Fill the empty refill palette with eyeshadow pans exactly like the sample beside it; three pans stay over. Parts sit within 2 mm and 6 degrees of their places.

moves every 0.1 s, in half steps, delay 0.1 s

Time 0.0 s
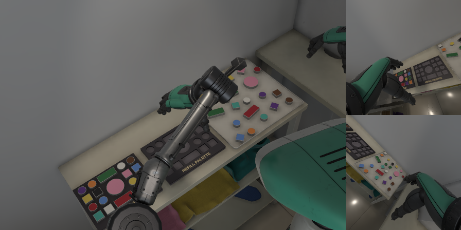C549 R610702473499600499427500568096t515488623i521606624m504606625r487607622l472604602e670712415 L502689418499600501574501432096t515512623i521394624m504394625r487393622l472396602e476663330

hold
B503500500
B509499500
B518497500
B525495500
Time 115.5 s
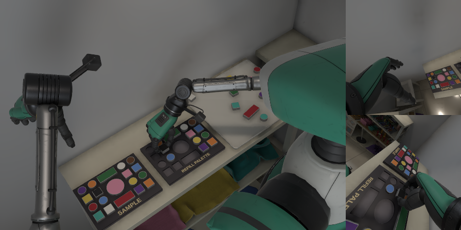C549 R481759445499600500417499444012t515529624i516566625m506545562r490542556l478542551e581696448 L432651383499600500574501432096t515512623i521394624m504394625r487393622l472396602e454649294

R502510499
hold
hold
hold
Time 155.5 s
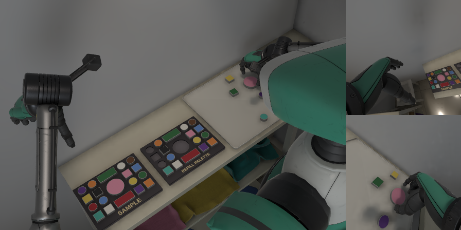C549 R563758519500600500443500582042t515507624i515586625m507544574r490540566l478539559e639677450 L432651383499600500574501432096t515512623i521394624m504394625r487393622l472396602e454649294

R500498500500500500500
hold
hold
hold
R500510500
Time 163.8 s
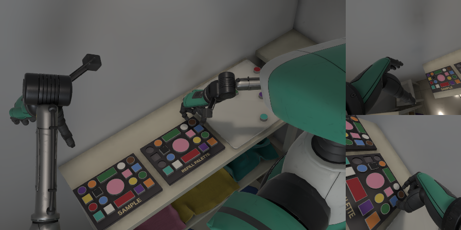C549 R509754470500600500412500548023t515520625i515572625m506543574r490540566l478539560e615698448 L432651383499600500574501432096t515512623i521394624m504394625r487393622l472396602e454649294

R556500587500522500500i500501500e528472511
R556500587500520498500
R556500589502520499500
R554500586500522500500
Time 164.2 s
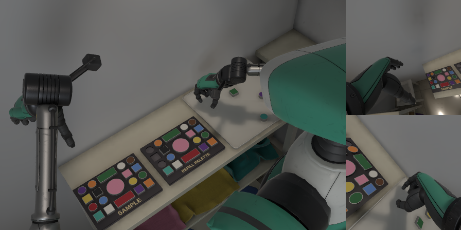C549 R521754489500600500421500561021t515522625i515571625m506543574r490540566l478539560e621692450 L432651383499600500574501432096t515512623i521394624m504394625r487393622l472396602e454648294

R554500586500522500500
R556500589502520500500
R554500586502520499500
R552500579500520498500
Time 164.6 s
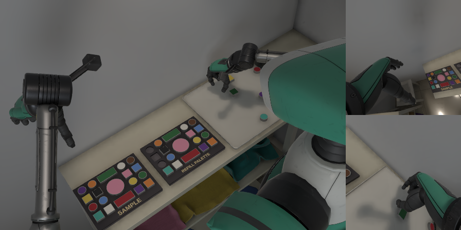C549 R533754508500600500432500573021t515522625i515572625m506544574r490540566l478539560e624689451 L432651383499600500574501432096t515512623i521394624m504394625r487393622l472396602e454648294

R543504567500520500500
R532508552502518500500
R521514532502514500500
R510518517500508500500
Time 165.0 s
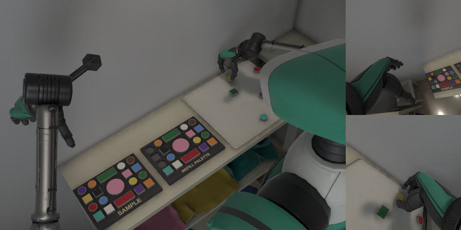C549 R542755523500600500443500582021t515522625i515572625m506544574r490540566l478539560e623689452 L432651383499600500574501432096t515512623i521394624m504394625r487393622l472396602e454648294

R504514507
hold
hold
hold
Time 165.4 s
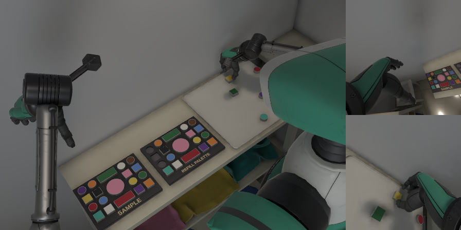C549 R544757525500600500446500584021t515522625i515572625m506544574r490540566l478539560e621690452 L432651383499600500574501432096t515512623i521394624m504394625r487393622l472396602e454648294

hold
R500512498500502500500
R503524497
R502524499500502500500
R500516500t500503500i500498500
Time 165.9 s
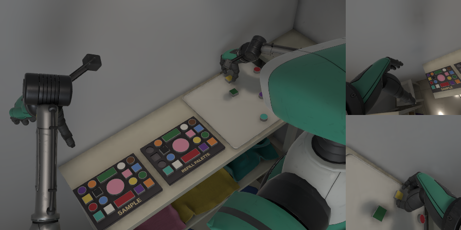C549 R544760525500600500447500585021t515522625i515572625m506544574r490540566l478539560e621691451 L432651383499600500574501432096t515512623i521394624m504394625r487393622l472396602e454648294

R500510500
Rt500508499i500494499m500500498r500500498l500500499
Rt500501500i499500500m501500500r500500501l501500500
Rt500504499i500497499r500500499
